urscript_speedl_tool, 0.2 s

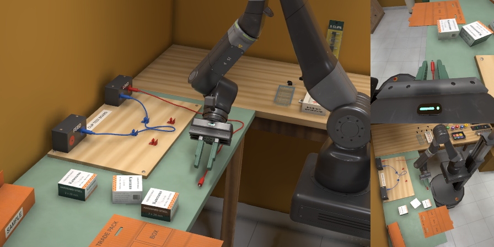R 87 810 1377, -21 62 -76, -97 -1 26, 24. Base. Camera 1662, 2 45 89, 100 -5 0

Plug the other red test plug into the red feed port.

speedl(in_tool([-0.008, 0.000, 0.016, 0.00, 0.00, 0.00]), a=5)
rq_move(199)
set_base([0.000, 0.000, 0.00])
